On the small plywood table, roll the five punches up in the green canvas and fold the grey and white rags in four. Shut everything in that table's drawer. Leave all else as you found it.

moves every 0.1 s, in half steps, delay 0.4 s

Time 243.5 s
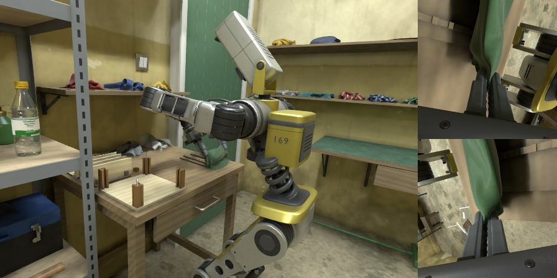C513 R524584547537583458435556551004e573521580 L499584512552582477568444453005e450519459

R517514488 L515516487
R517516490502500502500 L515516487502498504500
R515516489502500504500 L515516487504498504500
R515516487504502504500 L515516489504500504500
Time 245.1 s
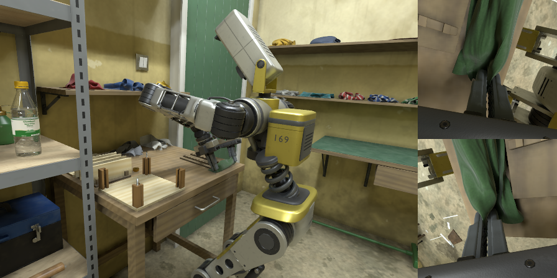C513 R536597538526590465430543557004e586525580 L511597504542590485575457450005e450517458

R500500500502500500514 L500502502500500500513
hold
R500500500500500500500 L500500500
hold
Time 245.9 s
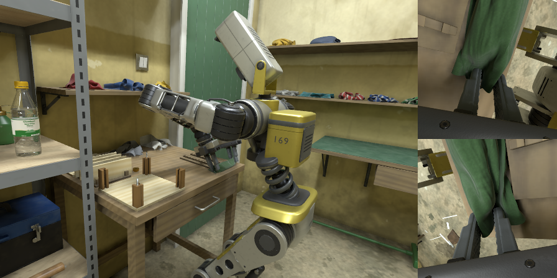C513 R536597538526590465430542557018e586525580 L511597504542590485575457450017e450517458

R495484506502500502500 L494484503
R491474509504502504500 L489474505504500504500
R489466511505502507500 L488466505504498504500
R489460511507504507500 L484460503505496509500
R489460511509506509500 L480460502507492513500
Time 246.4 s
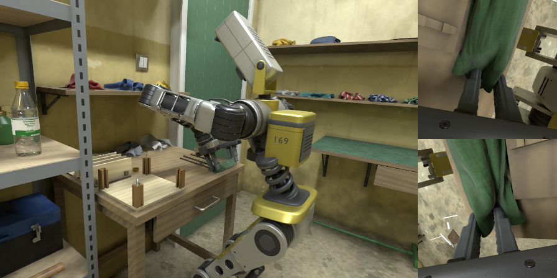C513 R536596538526590465430542557018e587524580 L511596504541590486575458450018e450516458

R491464513511508511500 L480464500507490515500
R493470513513512511500 L480470496507490515500e506450480
R493472511513512511500 L478472494507490515500
R493472511513512513500 L479472492509488517500
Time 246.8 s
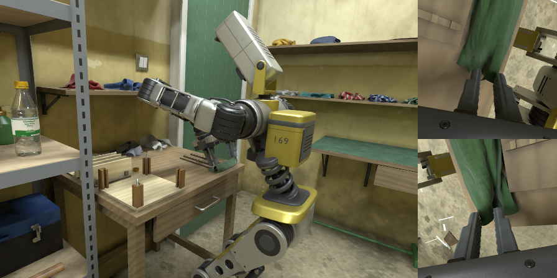C513 R534588540521593469429536561018e590522579 L507588505536593490579464450018e450509455

R493470511513512513500 L479472492509488517500
R493470511513512511500 L478470494507488517500
R493472513513512511500 L478470494507488517500
R493470513513510511500 L478470494507488517500
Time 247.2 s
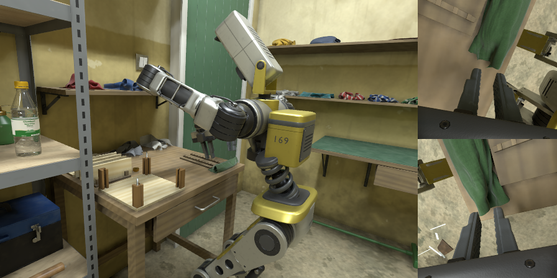C513 R532582543510597477432524569018e595520578 L503581504526596498586475455018e451498450

R493470511513510511500 L478470494509488515500
R491470511513512511500 L478470494509488515500
R493474511511512511500 L481474492507490515500
R495480510509508509500 L484480495505492512500
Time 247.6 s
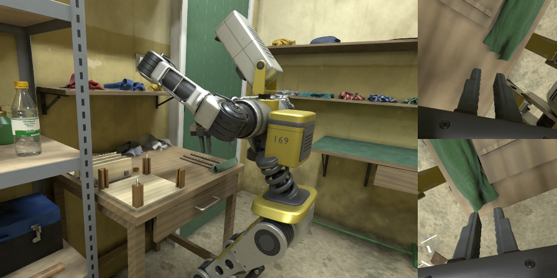C513 R530575546499599486437510577018e599519577 L498575502514599505592489462018e454489445

R497486506508506505500 L488484497503494508500
R498488504506504505500 L492488497501496506500
L496494498
R500498502
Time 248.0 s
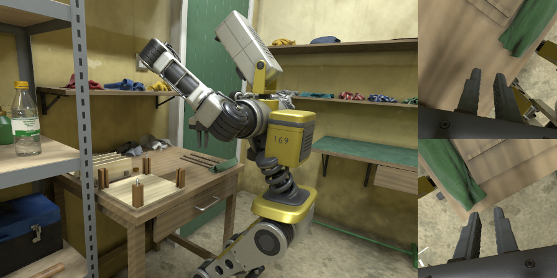C513 R529569548490599495443498582018e602519576 L494569501502599511595501470018e457482440

hold
hold
L491500505502496500510
L483500510506490503500
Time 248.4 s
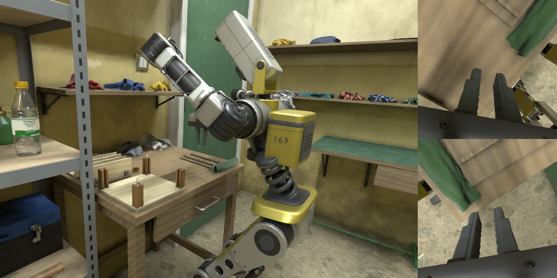C513 R528567549487599499445494583018e603518576 L493567500498599512596505472018e458481439

L473498514508484505500
L466498517509482507500e511488495
L456498524511476509500e512486495
L447496527513472509500e512486497
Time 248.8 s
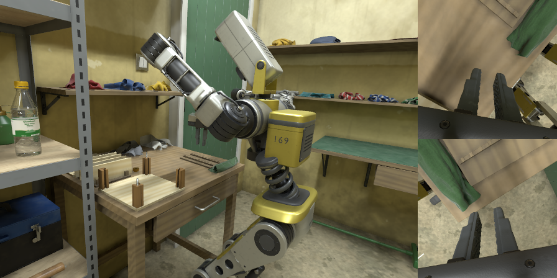C513 R528567549487599499445494583018e603518576 L491567501497599513596506474028e458481439

L443496529515470511500e512488499
L443496529517468512500e514488503
L443496527515468511500e513490507
L443494527515470511500e513490511
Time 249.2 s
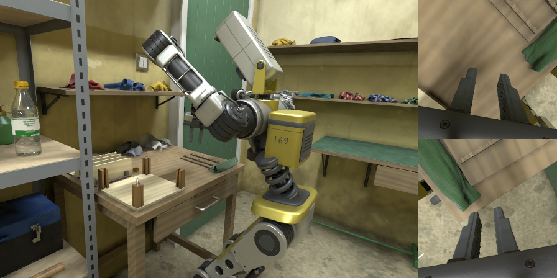C513 R528567549487599498445494583018e603518576 L483567505489597520599513491028e460478438

L443496527515470511500e515492513
L443496529515470509500e515494515
L441496529515470509500e507504517
L439496529517470512500e487520515
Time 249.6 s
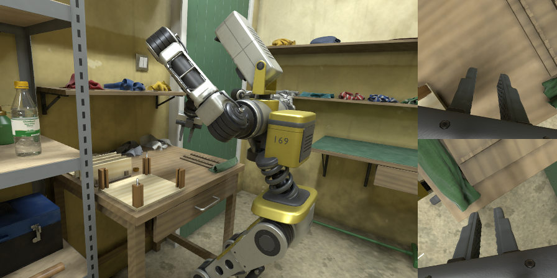C513 R528567549487599499445494583018e602518576 L471566511476593526597520516028e463476439

L435502534521474510500e465538509
L430504542526478506500e453550504
L428506544528480507500e457552504
L426506545529480509500e461554505
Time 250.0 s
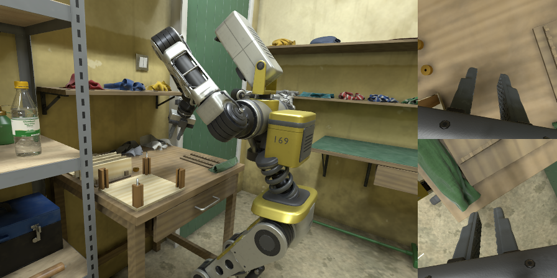C513 R528567549487599498445494583018e602519576 L458565517463588530589524539028e463478443

L426506545529480509500e465556507
L426508543530480507500e475548512
L426506543530480507500e480548516
L428506544530480507500e479558514
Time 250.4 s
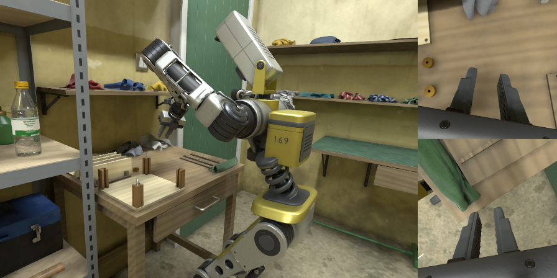C513 R528567549487599499445494583018e603518576 L443566526452579538579520558028e454489444

L436506538526482506500e483554514
L447504531520486506500
L462500525516490505500
L472502516512492503500
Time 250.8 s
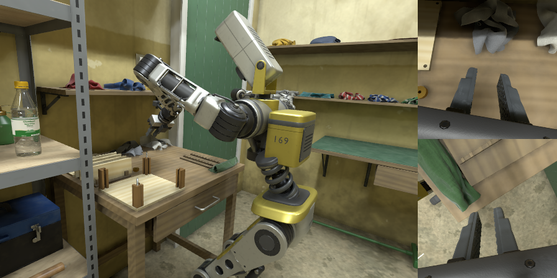C513 R528567549487599499445494583018e603518576 L426567536442567546568510573028e449500447

L485502507
hold
hold
L502500500
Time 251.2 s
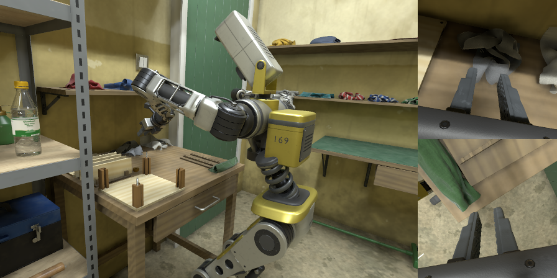C513 R528567549487599499445494583018e603518576 L416568542434558548560501580028e448507450

L500502500500500500512
L494510501496500496500
L488522503493500491500
L481534506489500485500
L477544506486500481500
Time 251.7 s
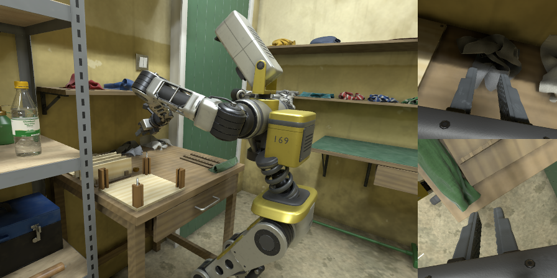C513 R528567549487599498445494583018e603518576 L415568542434557548559500581028e448507450

L473548506484500478500
L475546506486500481500
L480536504489500485500
L488526505491500487500
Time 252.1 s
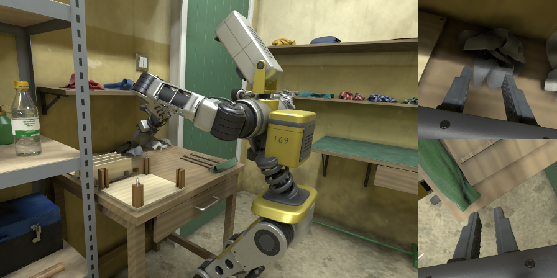C513 R528567549487599499445494583018e603518576 L411575543440567543559500581040e448512452

L492514501
hold
hold
hold
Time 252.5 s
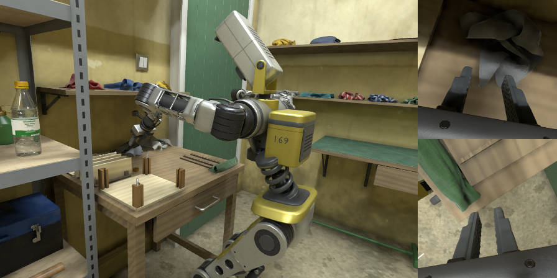C513 R528567549487599499445494583018e603518576 L407583544448577538559500581040e449519457

L500504500500500500488
L500508502498500498500
L500512502
L500516502498500498500
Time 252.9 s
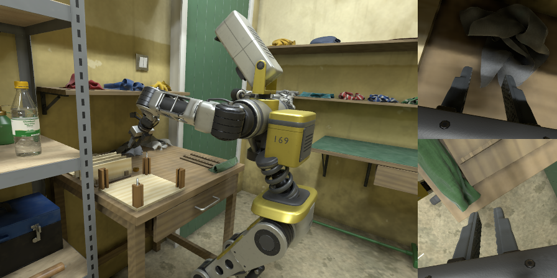C513 R528567549487599498445494583018e603518576 L406584544450579536559500581040e449520457

L498522500496500496500
L498526502497500494500
L498526502496500496500
L498526502496502496500
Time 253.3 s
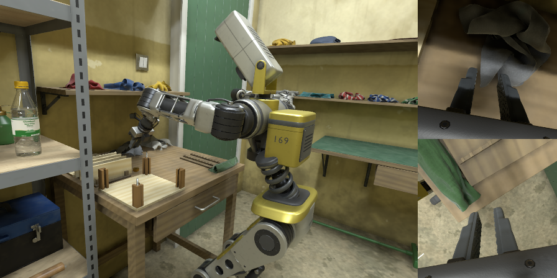C513 R528567549487599498445494583018e603518576 L406587545451580535559500581028e449521458

L498526502
L498526502498500498500
L498522502
L500518502
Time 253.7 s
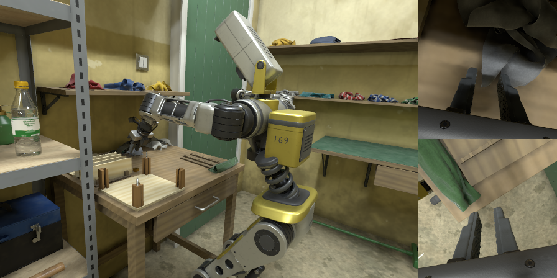C513 R528567549487599498445494583018e603518576 L405592545454582533559500580028e451526460

L498514500500500498500
L498510500
hold
hold
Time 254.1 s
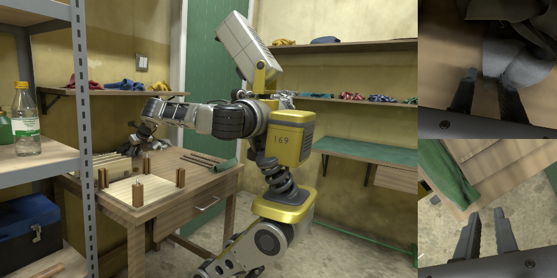C513 R528567549487599498445494583018e603518576 L405597545455583533560500580028e452530462

L500504500498500500472
hold
hold
hold
hold
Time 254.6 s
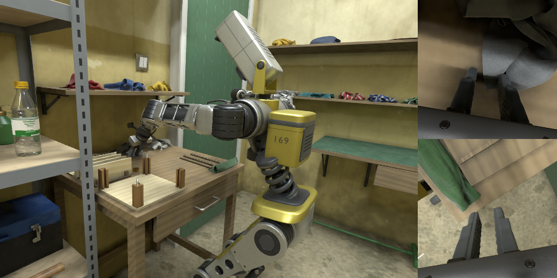C513 R528567549487599499445494583018e603518576 L405598545456584533559500580027e452531462

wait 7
L504492496500500502500
L509480493502500502500
L515464489504500502500e484458480
L521454486e486446477
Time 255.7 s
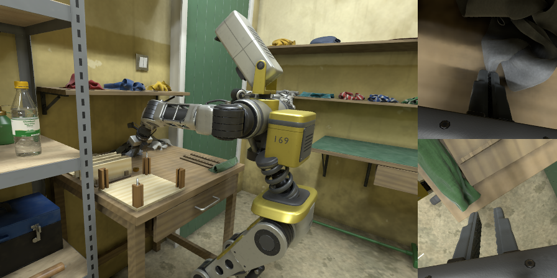C513 R528567549487599498445494583018e603518576 L405598545456584532560500580002e452531463

L532448479502500504500e485440466
L543448472504500504500e485436463
L551452465504500504500e488438459
L558458459502500504500
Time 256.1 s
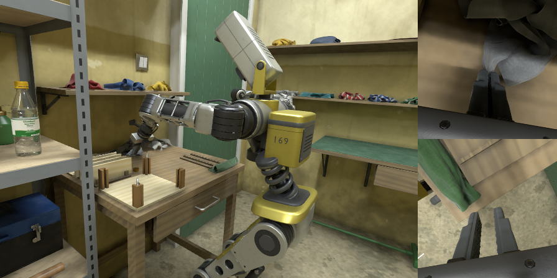C513 R528567549487599498445494583018e602519576 L408591543455582534560500580002e449523458

L560462459502500504500
L560462459504498504500
L560462459504498504500
L560460459504500504500
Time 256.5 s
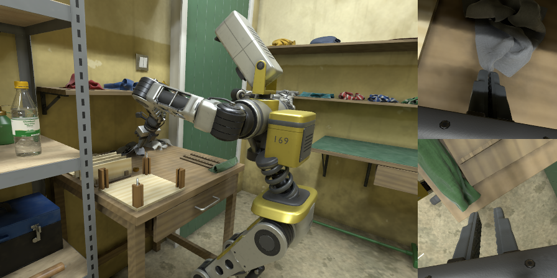C513 R528567549487599498445494583018e602518576 L419581536451580536560500580002e447509450

L560460459502500504500e509458473
L558462461502500504500e510458475
L551468467502500504500e510466481
L541474472502500502500e508474483
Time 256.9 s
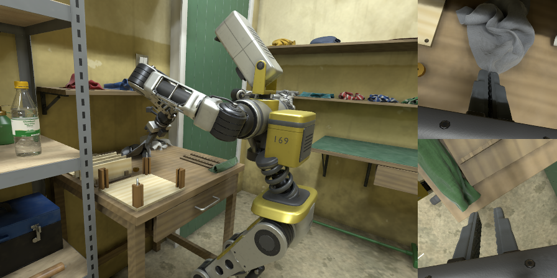C513 R528567549487599498445494583018e603518576 L432572527448577538559500581002e447500442

L530480479502500502500
L522486484
L513492493
hold
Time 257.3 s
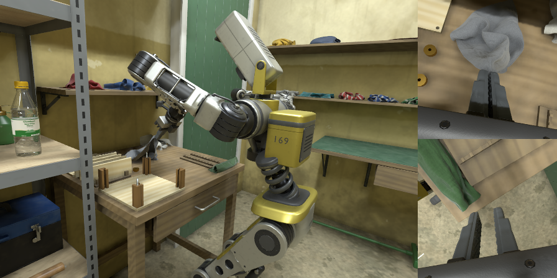C513 R528567549487599498445494583018e603518576 L443565520446575539559500581002e449493437

hold
hold
hold
hold
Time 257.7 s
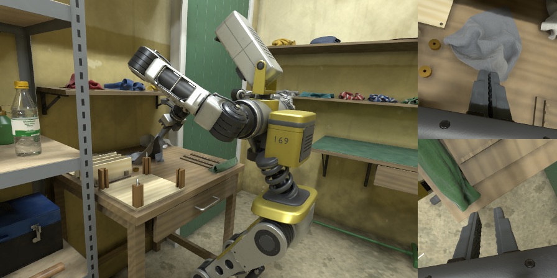C513 R528567549487599498445494583018e603518576 L446563518446574540559500581002e450491436

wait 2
R492500503502504502516
R481498508502510504500
R468498515503514508500
R460496518505518511500
R450496524505524512500e475482506
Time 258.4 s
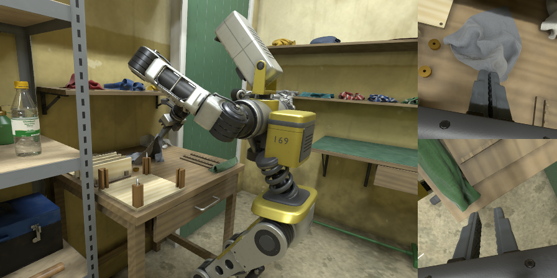C513 R528567549487599499446493584023e602518576 L446563518446574540559500581002e450491436

R443494529507528517500
R439494531507530517500
R439494531507530517500
R437494530509528517500
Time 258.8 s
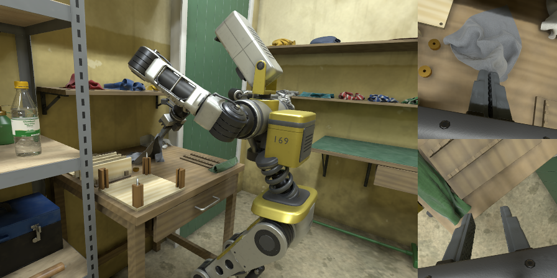C513 R519567553480598504459488590034e598516577 L446563518446574540559500581002e450491436

R439492529508528519500
R439492529506530519500
R439494531507530517500
R439498535504528518500e458490500
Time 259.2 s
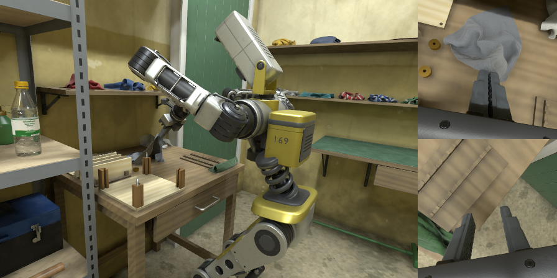C513 R506565560470594515481479596034e589514578 L446563518446574540559500581002e450491436

R438502539502526520500
R436506542500524524500
R436510542498522526500
R436512544496522526500
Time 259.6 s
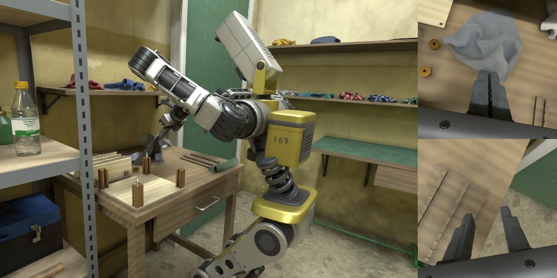C513 R493564566462589526506474596034e580512579 L446563518446574540559500581002e450491436

R436512546496522526500
R436512546498524526500e468516501
R436512544498524526500e462514499
R436512544496522526500e460516496
